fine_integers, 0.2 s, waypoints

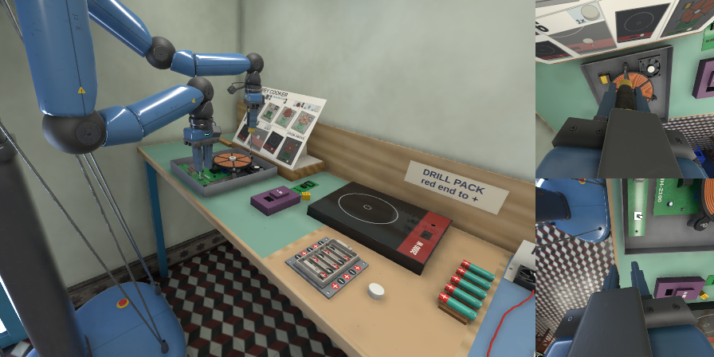R 349 -138 972, 0 0 -100, 99 15 0, 24. L 644 3 1042, 1 0 -100, -38 -93 0, 30. Base. Camera -3 -820 1295, 61 66 -43, 76 -65 7
34891,-13796,97185,20504,23742,31,2397,64394,350,104229,30825,-6018,89,3014,0,0,0

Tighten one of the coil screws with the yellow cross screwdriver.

34981,-13859,97149,20559,23807,29,2397,64546,219,103829,28238,-13801,-42,19,-29,-33,-2
